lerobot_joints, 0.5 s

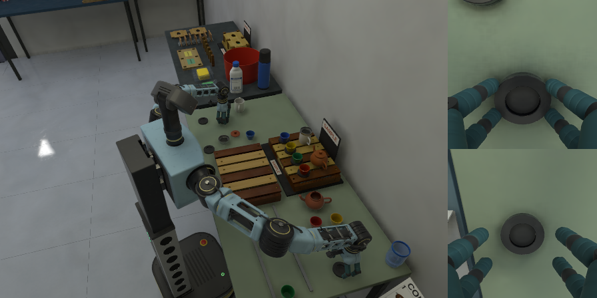R joints 100 78 -120 66 101 -72 -86, 432 -594 892, 0 0 -100, 31 95 0, 69, tips 19 -43 131, 19 42 131, -19 42 131, -19 -43 131. L joints 70 60 -83 64 -95 76 46, 522 469 855, 0 0 -100, 74 67 0, 47, tips 19 31 131, 19 -32 131, -19 -31 131, -19 33 131. Torso joints 712. Base. Camera -203 -870 2072, 34 63 -70, 86 -51 -4
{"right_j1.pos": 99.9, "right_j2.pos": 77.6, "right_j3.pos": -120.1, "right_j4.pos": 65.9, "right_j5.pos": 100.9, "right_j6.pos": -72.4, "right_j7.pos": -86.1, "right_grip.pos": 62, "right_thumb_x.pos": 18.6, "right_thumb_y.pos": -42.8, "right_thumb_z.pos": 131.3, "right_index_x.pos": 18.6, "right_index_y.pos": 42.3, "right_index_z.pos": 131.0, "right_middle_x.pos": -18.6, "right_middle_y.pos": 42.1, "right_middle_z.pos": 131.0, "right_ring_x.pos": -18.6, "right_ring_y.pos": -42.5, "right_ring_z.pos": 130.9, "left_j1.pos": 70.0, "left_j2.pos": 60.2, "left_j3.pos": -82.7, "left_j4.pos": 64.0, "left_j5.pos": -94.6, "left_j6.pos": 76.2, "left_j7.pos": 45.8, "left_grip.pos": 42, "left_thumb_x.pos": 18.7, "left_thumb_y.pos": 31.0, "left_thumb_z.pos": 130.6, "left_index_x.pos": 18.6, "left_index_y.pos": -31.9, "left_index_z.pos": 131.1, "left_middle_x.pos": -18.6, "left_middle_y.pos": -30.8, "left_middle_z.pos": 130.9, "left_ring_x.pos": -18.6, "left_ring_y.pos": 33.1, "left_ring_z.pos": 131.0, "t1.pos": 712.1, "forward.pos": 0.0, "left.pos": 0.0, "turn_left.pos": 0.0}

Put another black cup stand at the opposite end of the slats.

{"right_j1.pos": 99.9, "right_j2.pos": 77.6, "right_j3.pos": -120.1, "right_j4.pos": 65.9, "right_j5.pos": 100.9, "right_j6.pos": -72.4, "right_j7.pos": -86.2, "right_grip.pos": 62, "right_thumb_x.pos": 18.6, "right_thumb_y.pos": -42.4, "right_thumb_z.pos": 130.5, "right_index_x.pos": 18.6, "right_index_y.pos": 42.0, "right_index_z.pos": 131.0, "right_middle_x.pos": -18.6, "right_middle_y.pos": 42.2, "right_middle_z.pos": 131.0, "right_ring_x.pos": -18.6, "right_ring_y.pos": -42.4, "right_ring_z.pos": 130.9, "left_j1.pos": 75.2, "left_j2.pos": 68.5, "left_j3.pos": -80.4, "left_j4.pos": 87.4, "left_j5.pos": -95.4, "left_j6.pos": 85.2, "left_j7.pos": 60.8, "left_grip.pos": 29, "left_thumb_x.pos": 18.7, "left_thumb_y.pos": 29.0, "left_thumb_z.pos": 130.4, "left_index_x.pos": 18.6, "left_index_y.pos": -26.2, "left_index_z.pos": 130.5, "left_middle_x.pos": -18.6, "left_middle_y.pos": -26.3, "left_middle_z.pos": 130.4, "left_ring_x.pos": -18.6, "left_ring_y.pos": 26.8, "left_ring_z.pos": 130.2, "t1.pos": 712.2, "forward.pos": 0.0, "left.pos": -0.1, "turn_left.pos": 0.0}
